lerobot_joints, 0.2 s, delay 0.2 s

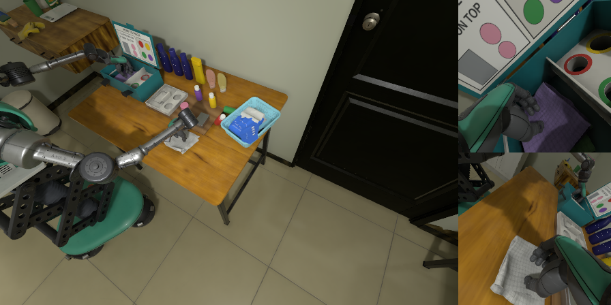R joints 33 63 -11 64 99 -93 -97, 460 -500 744, 1 0 -100, 19 98 0, 28, tips 15 26 124, 21 68 125, 4 68 126, -12 69 122, -28 70 109. L joints 72 15 -61 60 37 -60 31, 700 56 741, -2 1 -100, -98 20 2, 17, tips 15 -31 125, 21 -63 125, 4 -63 125, -13 -59 122, -28 -61 109. Torso joints 171. Base. Camera 98 -1014 1528, 42 30 -86, 47 -88 -7
{"right_j1.pos": 33.5, "right_j2.pos": 62.6, "right_j3.pos": -11.2, "right_j4.pos": 63.7, "right_j5.pos": 99.0, "right_j6.pos": -92.9, "right_j7.pos": -96.9, "right_grip.pos": 29, "right_thumb_x.pos": 14.9, "right_thumb_y.pos": 25.7, "right_thumb_z.pos": 124.3, "right_index_x.pos": 20.8, "right_index_y.pos": 68.2, "right_index_z.pos": 125.1, "right_middle_x.pos": 4.0, "right_middle_y.pos": 68.3, "right_middle_z.pos": 125.5, "right_ring_x.pos": -12.3, "right_ring_y.pos": 68.7, "right_ring_z.pos": 121.7, "right_little_x.pos": -28.0, "right_little_y.pos": 70.5, "right_little_z.pos": 109.4, "left_j1.pos": 72.4, "left_j2.pos": 14.8, "left_j3.pos": -61.2, "left_j4.pos": 60.3, "left_j5.pos": 37.3, "left_j6.pos": -59.7, "left_j7.pos": 30.8, "left_grip.pos": 18, "left_thumb_x.pos": 15.2, "left_thumb_y.pos": -30.7, "left_thumb_z.pos": 124.6, "left_index_x.pos": 20.8, "left_index_y.pos": -63.3, "left_index_z.pos": 125.0, "left_middle_x.pos": 4.4, "left_middle_y.pos": -62.6, "left_middle_z.pos": 125.1, "left_ring_x.pos": -12.6, "left_ring_y.pos": -58.6, "left_ring_z.pos": 121.5, "left_little_x.pos": -28.2, "left_little_y.pos": -60.6, "left_little_z.pos": 109.5, "t1.pos": 170.8, "forward.pos": 0.0, "left.pos": 0.0, "turn_left.pos": 0.0}

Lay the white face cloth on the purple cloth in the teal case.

{"right_j1.pos": 33.6, "right_j2.pos": 62.5, "right_j3.pos": -11.3, "right_j4.pos": 63.5, "right_j5.pos": 98.9, "right_j6.pos": -92.9, "right_j7.pos": -97.0, "right_grip.pos": 29, "right_thumb_x.pos": 15.1, "right_thumb_y.pos": 25.7, "right_thumb_z.pos": 124.3, "right_index_x.pos": 20.7, "right_index_y.pos": 68.0, "right_index_z.pos": 125.4, "right_middle_x.pos": 4.0, "right_middle_y.pos": 68.1, "right_middle_z.pos": 125.5, "right_ring_x.pos": -12.3, "right_ring_y.pos": 68.8, "right_ring_z.pos": 121.7, "right_little_x.pos": -27.9, "right_little_y.pos": 69.9, "right_little_z.pos": 109.4, "left_j1.pos": 74.3, "left_j2.pos": 18.6, "left_j3.pos": -59.1, "left_j4.pos": 70.1, "left_j5.pos": 37.6, "left_j6.pos": -65.9, "left_j7.pos": 31.8, "left_grip.pos": 52, "left_thumb_x.pos": 15.2, "left_thumb_y.pos": -14.4, "left_thumb_z.pos": 124.6, "left_index_x.pos": 20.7, "left_index_y.pos": -78.9, "left_index_z.pos": 125.3, "left_middle_x.pos": 4.3, "left_middle_y.pos": -79.8, "left_middle_z.pos": 125.9, "left_ring_x.pos": -12.6, "left_ring_y.pos": -78.3, "left_ring_z.pos": 121.4, "left_little_x.pos": -27.2, "left_little_y.pos": -80.8, "left_little_z.pos": 109.2, "t1.pos": 170.8, "forward.pos": 0.0, "left.pos": 0.1, "turn_left.pos": 0.0}
